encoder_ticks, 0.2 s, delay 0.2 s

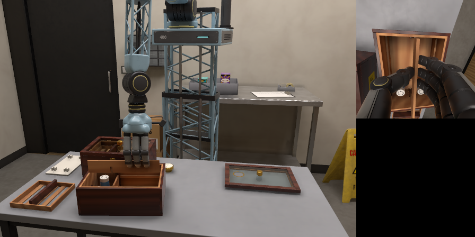R joints -5 67 0 103 46 3 -61, 694 64 960, 13 5 -99, 93 33 14, 0, tips 0 -13 176, 30 10 178, 0 11 178, -30 10 178. Torso joints 889. Base. Camera 1521 530 1394, -90 -34 -28, -35 94 0
1994,2815,2047,3215,2572,2087,1358,0,0,-13,176,30,10,178,0,11,178,-30,10,178,889,0,0,2048

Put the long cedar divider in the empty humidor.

1967,2826,2027,3209,2577,2077,1371,0,0,12,163,30,-4,173,0,-1,172,-30,-3,172,889,0,0,2048
